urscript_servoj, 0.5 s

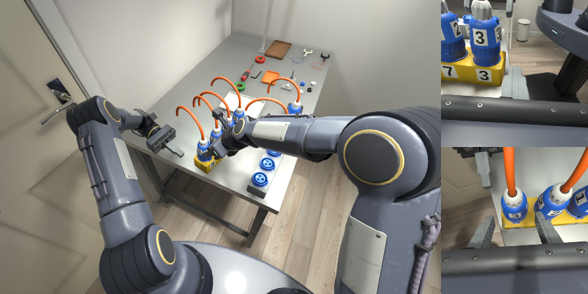R joints -44 48 -6 95 28 19 123, 446 200 140, 21 58 -79, 94 -34 0, 63. L joints 39 58 0 65 27 107 34, 425 322 75, -27 -93 -24, -96 28 0, 0. Torso joints 440. Camera 44 27 697, 58 21 -79, 33 -94 0
servoj([-0.7712, 0.8359, -0.1102, 1.6634, 0.4918, 0.3312, 2.1474]) # right
rq_move(109) # right
servoj([0.6871, 1.0118, 0.0086, 1.1405, 0.4759, 1.8694, 0.5957]) # left
rq_move(255) # left
set_torso([0.440])

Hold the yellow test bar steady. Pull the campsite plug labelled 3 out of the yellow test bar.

servoj([-0.7619, 0.8825, -0.0966, 1.6366, 0.4987, 0.3099, 2.1384]) # right
servoj([0.6666, 1.0044, 0.0149, 1.1866, 0.4934, 1.8209, 0.6026]) # left
